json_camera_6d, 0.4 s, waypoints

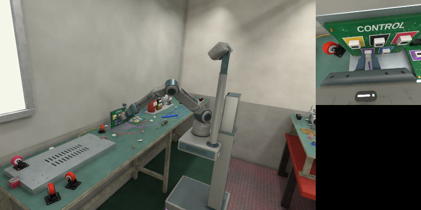R -333 144 1587, -68 50 53, 50 -22 84, 18. Base. Camera 658, 6 -96 -28
{"arm": {"position": [-0.333, 0.144, 1.587], "rotation": [-0.539, -0.836, 0.103, 0.496, -0.215, 0.841], "gripper": 0.018}, "base": [0.000, 0.000, 0.000]}

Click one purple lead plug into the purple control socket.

{"arm": {"position": [-0.328, 0.145, 1.584], "rotation": [-0.528, -0.844, 0.098, 0.496, -0.212, 0.842], "gripper": 0.000}, "base": [0.000, 0.000, -0.001]}
